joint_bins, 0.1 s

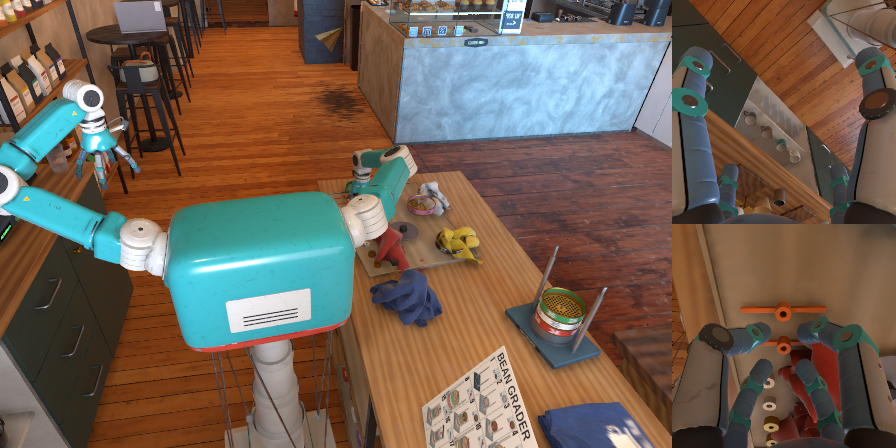R joints 80 57 -103 58 -68 65 -35, 559 -433 84, 0 0 -100, -68 -73 0, 33, tips 0 -23 124, 23 0 123, 0 23 123, -23 0 123. L joints 103 92 -61 108 -57 115 -42, 333 374 462, 0 0 -100, 0 -100 0, 126, tips 0 73 123, 73 0 123, 0 -73 123, -73 0 123. Torso joints 537. Base. Camera -850 38 1073, 78 -21 -59, -24 -97 2

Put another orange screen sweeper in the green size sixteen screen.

122 122 129 119 128 125 122 66 128 128 128 128 128 128 128 128 128 128 128 128 128 128 128 128 128 128 128 255 128 128 128 128 128 128 128 128 128 128 128 128 128 128 128 128
